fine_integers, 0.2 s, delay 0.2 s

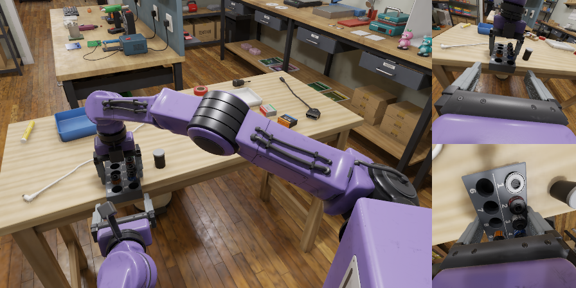R 646 -381 22, 0 0 -100, -85 -53 0, 87. L 557 -239 68, 52 -83 -21, -85 -53 0, 94. Camera 247 161 575, 19 -79 -58, -97 -24 0
64596,-38079,2155,-27455,15206,26,8710,55742,-23924,6827,17984,-9963,14536,9400

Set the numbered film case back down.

64586,-38083,3266,-27465,15201,13,7724,55711,-23906,6852,17982,-9962,14536,9400
